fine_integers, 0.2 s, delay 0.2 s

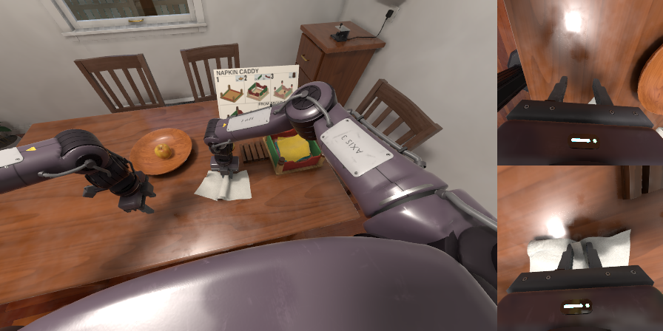R 519 1 14, 0 0 -100, -21 -98 0, 24. L 403 274 118, 1 0 -100, 100 -1 1, 49. Base. Head -12 56. Camera 125 -13 666, 54 -12 -83, -21 -98 0
51870,138,1351,-31203,3364,-23,2407,40259,27401,11777,22270,22088,56,4905,0,0,0,-2078,9763

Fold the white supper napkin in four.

51866,178,1369,-31214,3365,-10,2107,40275,27404,11770,22270,22090,56,4905,-3,9,-3,-2086,9762
